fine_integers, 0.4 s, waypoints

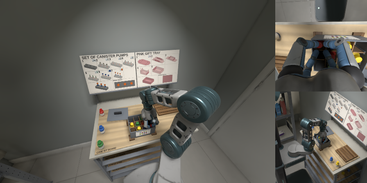R 396 -37 101, -13 -12 -98, 69 70 -18, 26, tips 0 -22 156, 23 0 157, 0 23 157, -23 0 157. Base. Camera 25 144 704, 78 -18 -60, -22 -97 0
39620,-3731,10136,-11592,-28296,2495,2586,0,-2233,15621,2292,0,15688,0,2254,15663,-2298,0,15674,0,0,0

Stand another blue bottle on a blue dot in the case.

39401,-6284,14501,-11646,-28454,2068,2954,0,-2381,15721,2405,0,15788,0,2365,15711,-2378,0,15724,3,2,4
